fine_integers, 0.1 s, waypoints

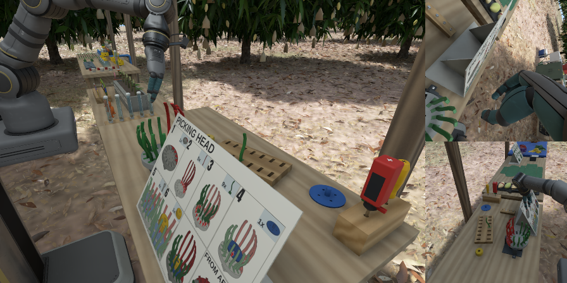R 390 -319 311, -20 28 -94, -33 -92 -20, 14, tips 13 20 105, 13 58 105, 5 36 62. Base. Camera 235 -911 479, 44 77 -46, 87 -49 0
39029,-31906,31121,-28366,4503,3569,1424,1303,2044,10473,1277,5844,10517,506,3612,6179,0,0,0

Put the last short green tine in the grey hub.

38856,-31998,31150,-28410,4461,3652,1424,1228,2029,10380,1270,5731,10534,513,3638,6134,1839,-391,-4
